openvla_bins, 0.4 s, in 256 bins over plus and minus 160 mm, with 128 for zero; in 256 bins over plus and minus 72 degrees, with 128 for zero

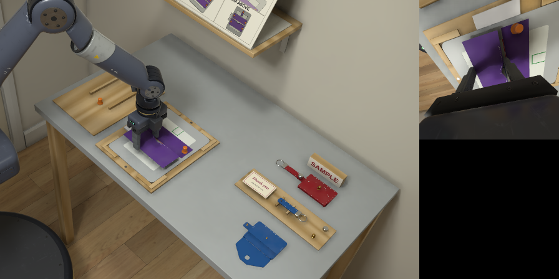R -186 -1 1594, -13 67 73, 67 -48 56, 65. Base. Camera 1212, 13 -68 -73

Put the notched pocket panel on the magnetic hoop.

127 134 134 128 128 127 127 128 128 128
